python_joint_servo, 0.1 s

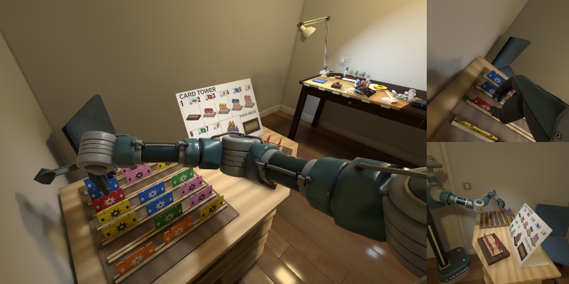R joints 64 36 -58 78 32 -83 63, 694 -230 95, 0 -1 -100, 87 -49 0, 16, tips 15 31 124, 24 63 125, 7 62 125, -10 41 66, -21 39 59. Torso joints 664. Base. Camera 253 30 544, 29 -78 -56, -93 -36 2
arm.servo_j([1.110, 0.628, -1.020, 1.365, 0.566, -1.442, 1.098])
arm.gripper.move(0.016)
arm.move_thumb(0.015, 0.031, 0.124)
arm.move_index(0.024, 0.063, 0.125)
arm.move_middle(0.007, 0.062, 0.125)
arm.move_ring(-0.010, 0.041, 0.066)
arm.move_little(-0.021, 0.039, 0.059)
torso.move(0.664)
base.move(0.000, 0.000, 0.000)

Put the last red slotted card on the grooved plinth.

arm.servo_j([1.088, 0.627, -1.023, 1.363, 0.553, -1.423, 1.108])
arm.gripper.move(0.015)
arm.move_thumb(0.015, 0.033, 0.124)
arm.move_index(0.024, 0.060, 0.125)
arm.move_middle(0.007, 0.060, 0.125)
